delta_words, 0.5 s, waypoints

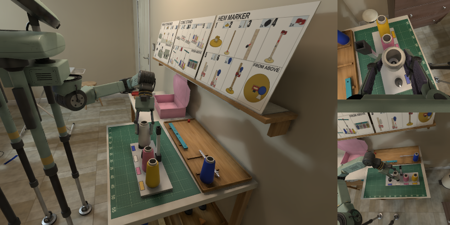R -92 388 623, 3 79 -61, -100 0 -4, 48. Base. Camera 549, 2 43 90, 100 -4 0

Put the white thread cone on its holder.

R left 3 down 36 near 1 close 9 B500500500
